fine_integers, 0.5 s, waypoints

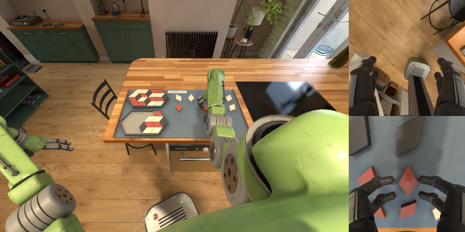R 555 -491 32, 0 1 -100, 39 92 1, 46, tips 19 -31 131, 18 31 130, -18 31 130, -18 -31 131. L 508 381 153, 0 0 -100, 29 -96 0, 126, tips 18 74 147, 18 -74 147, -18 -74 147, -18 74 147. Base. Head -25 53. Camera 102 -31 710, 55 -25 -80, -42 -91 0
55457,-49076,3209,-6283,-30758,-112,4611,1857,-3129,13085,1842,3082,13036,-1842,3124,13044,-1842,-3139,13056,50770,38087,15343,-31060,-4653,3,12610,1842,7400,14658,1842,-7407,14654,-1842,-7407,14654,-1842,7407,14654,0,0,0,-4307,9181

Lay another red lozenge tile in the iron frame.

55486,-48890,3185,-6299,-30755,-103,4615,1859,-3122,13086,1842,3096,13116,-1842,3133,13036,-1842,-3147,13047,50763,38110,15339,-31022,-4648,-3,12610,1842,7400,14658,1842,-7408,14653,-1842,-7408,14654,-1842,7407,14654,-4,15,1,-4236,9171
